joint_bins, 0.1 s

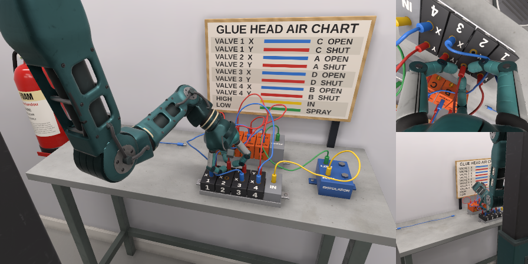R joints 8 2 96 -48 -80 -96, 432 -152 60, 18 -17 -97, -4 98 -18, 23, tips 0 -18 136, 19 11 137, -16 9 137. Torso joints 826. Base. Camera -189 -326 534, 80 35 -48, 37 -93 -5

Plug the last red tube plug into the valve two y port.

126 132 123 125 124 128 39 128 128 128 127 128 127 128 128 128 128 128 128 128
